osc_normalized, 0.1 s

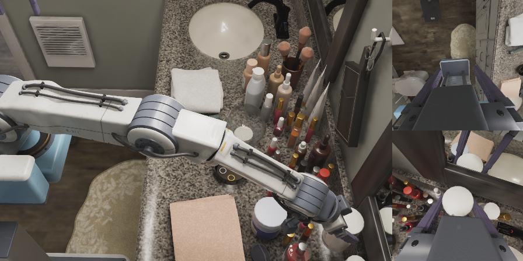R 160 -885 178, 13 -56 -82, -97 -24 0, 67. L 622 -84 400, 0 0 -100, 0 -100 0, 80. Camera -215 -558 1026, 60 2 -80, 3 -100 0

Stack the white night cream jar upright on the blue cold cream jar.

[0.040, 0.079, 0.089, 0.000, 0.000, 0.000, -0.42, 0.000, 0.000, 0.000, 0.000, 0.000, 0.000, -1.00]
